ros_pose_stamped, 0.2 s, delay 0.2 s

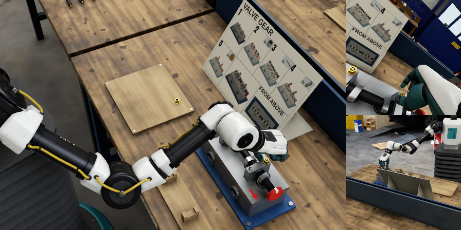R 565 -531 140, 10 -2 -100, 95 -30 10, 10, tips 17 29 125, 16 63 125, 7 44 74, -10 41 65, -21 39 59. Base. Camera -105 -947 1197, 40 50 -76, 78 -62 0
pose: {position: {x: 0.5649, y: -0.5311, z: 0.1401}, orientation: {x: 0.806, y: 0.590, z: 0.034, w: 0.036}}
gripper: {position: 0.0097}
thumb: {thumb_x: 0.0165, thumb_y: 0.0286, thumb_z: 0.1249}
index: {index_x: 0.0157, index_y: 0.0630, index_z: 0.1249}
middle: {middle_x: 0.0065, middle_y: 0.0436, middle_z: 0.0738}
ring: {ring_x: -0.0100, ring_y: 0.0408, ring_z: 0.0655}
little: {little_x: -0.0214, little_y: 0.0395, little_z: 0.0594}
base: {forward: 0.0000, left: 0.0000, turn_left: 0.000}

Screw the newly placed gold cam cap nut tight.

pose: {position: {x: 0.5661, y: -0.5322, z: 0.1370}, orientation: {x: 0.792, y: 0.609, z: 0.037, w: 0.036}}
gripper: {position: 0.0071}
thumb: {thumb_x: 0.0140, thumb_y: 0.0317, thumb_z: 0.1239}
index: {index_x: 0.0156, index_y: 0.0633, index_z: 0.1250}
middle: {middle_x: 0.0065, middle_y: 0.0435, middle_z: 0.0739}
ring: {ring_x: -0.0100, ring_y: 0.0408, ring_z: 0.0657}
little: {little_x: -0.0212, little_y: 0.0394, little_z: 0.0597}
base: {forward: 0.0002, left: 0.0000, turn_left: 0.000}
